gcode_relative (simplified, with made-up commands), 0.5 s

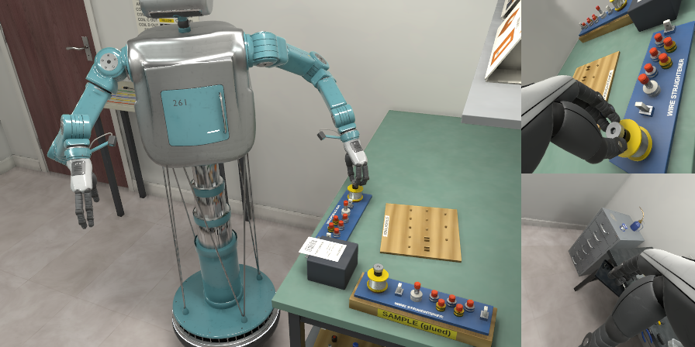R 492 -283 1081, 0 0 -100, 100 0 0, 96, tips 15 -12 123, 21 106 124, 4 106 125. L 222 504 905, 0 0 -100, -95 -32 0, 20, tips 16 -29 124, 24 -64 126, 6 -64 125. Base. Camera 1627 84 1778, -87 6 -49, 11 99 -7

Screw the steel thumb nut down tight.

T2 G91 G1 X0.3 Y-0.1 Z-0.5 A-0.2 B0.3 C45.3 S26.9
T2 M100 (thumb) 0.1 3.6 0.4
T2 M100 (index) 0.1 -3.5 0.2
T2 M100 (middle) 0.0 -3.6 0.2
